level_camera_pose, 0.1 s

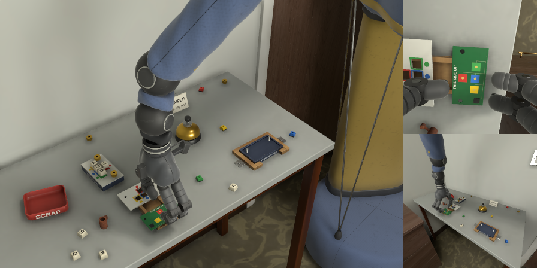R -94 874 789, 1 100 0, 61 -1 -79, 49, tips 0 -36 160, 15 35 161, -15 35 161. Camera 919, 0 64 77, 100 0 0
R477718447501600500561499421049t500500500i500500500m500500500

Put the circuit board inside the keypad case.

R477722447500600499561499421049i500501501m500501501
